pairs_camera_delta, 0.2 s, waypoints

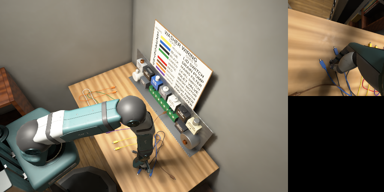R 14 405 1086, 51 54 67, -86 27 44, 1, tips 16 36 124, 16 60 125, 7 45 63. Base. Camera 1134, 7 -59 -80

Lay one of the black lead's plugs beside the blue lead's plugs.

position x=+0 y=+0 z=+0 rotation rx=+0.0 ry=-0.1 rz=+0.0 grip=+2 thumb thumb_x=+0 thumb_y=-2 thumb_z=+0 index index_x=+0 index_y=+3 index_z=+0 middle middle_x=+0 middle_y=+0 middle_z=+0 | base forward=+0 left=+0 turn_left=+0.0
